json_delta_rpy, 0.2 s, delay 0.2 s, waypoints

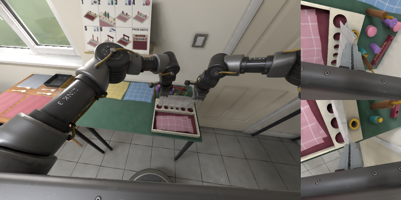R 604 -267 949, 29 -3 -96, 95 -10 29, 2. L 622 -65 948, 29 -3 -96, 95 -10 29, 2. Base. Head 3 49. Camera 129 4 1446, 66 3 -75, 5 -100 0

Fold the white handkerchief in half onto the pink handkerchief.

{"right": {"position": {"x": -15.0, "y": -0.7, "z": -20.0}, "rotation": {"roll": -0.1, "pitch": 0.7, "yaw": 0.0}, "grip": 0.00}, "left": {"position": {"x": -15.2, "y": 4.2, "z": -20.0}, "grip": 0.00}, "base": {"forward": -1.0, "left": 0.0, "turn_left": 0.0}}
